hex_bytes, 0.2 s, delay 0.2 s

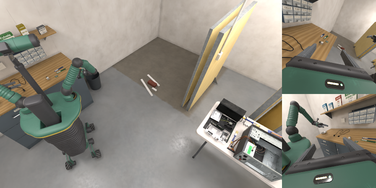R -777 1161 1221, -98 14 -10, -10 2 99, 110. L -1362 1195 1116, 47 33 82, 88 -15 -44, 99. Base. Camera 1545, 0 77 63, 100 -1 0

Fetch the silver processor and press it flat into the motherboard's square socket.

80080080080080080000082C7DFA467D77798793A5800800800
